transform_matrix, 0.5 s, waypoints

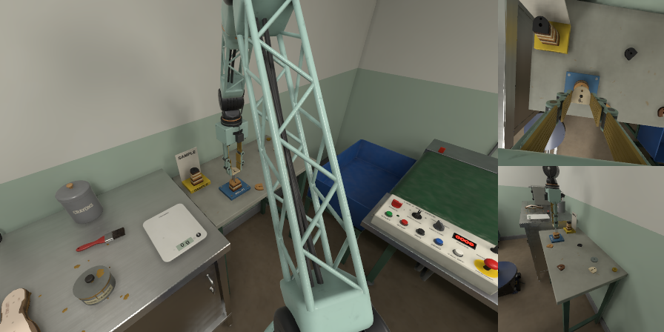R 707 -345 146, 0 0 -100, 0 -100 0, 48. Camera 45 152 779, 59 -53 -60, -67 -74 0
matrix: 1.000 -0.004 -0.005 0.707 -0.004 -1.000 0.001 -0.345 -0.005 -0.001 -1.000 0.146; gripper: 0.048

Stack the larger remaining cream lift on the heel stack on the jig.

matrix: 1.000 -0.004 -0.004 0.707 -0.004 -1.000 0.001 -0.346 -0.004 -0.001 -1.000 0.136; gripper: 0.040
